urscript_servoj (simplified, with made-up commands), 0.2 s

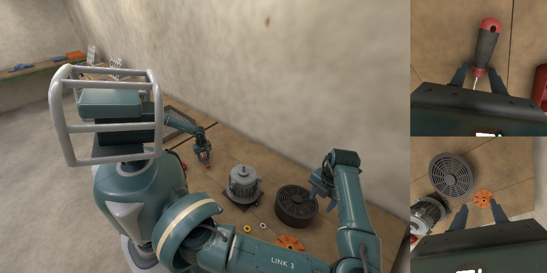R joints 89 63 -81 93 -90 97 -140, 476 -361 253, 0 1 -100, -16 -99 -1, 50. L joints 81 51 -114 89 -96 58 110, 463 304 16, 1 -1 -100, -93 36 -1, 48. Torso joints 447. Base. Camera -29 -423 869, 46 64 -61, 76 -64 -10
right: servoj([1.5450, 1.0984, -1.4141, 1.6269, -1.5668, 1.6973, -2.4511])
right: rq_move(140)
left: servoj([1.4103, 0.8943, -1.9867, 1.5569, -1.6764, 1.0173, 1.9169])
left: rq_move(145)
set_torso([0.447])
set_base([0.000, 0.000, 0.0000])

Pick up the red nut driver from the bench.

right: rq_move(128)
left: rq_move(237)
set_base([0.000, 0.000, -0.0001])
